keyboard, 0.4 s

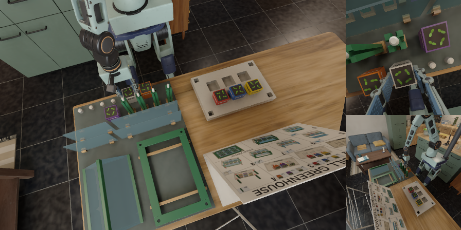R -219 607 352, 0 100 0, -95 0 -30, 50. Base. Camera 673, -4 93 37, 100 4 0

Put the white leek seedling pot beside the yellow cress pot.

> d2 r30 w1 x10
